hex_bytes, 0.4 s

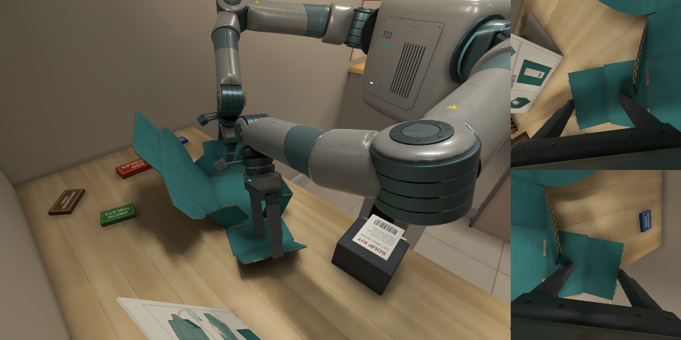R -102 483 817, -15 89 43, -28 -45 85, 107. L 40 483 400, 14 89 -43, -29 45 84, 106. Base. Camera 1405, 1 57 82, 100 -2 0

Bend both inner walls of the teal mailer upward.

8038328C3AB17FE80506C8067BB8C65507FE7FC072800800800
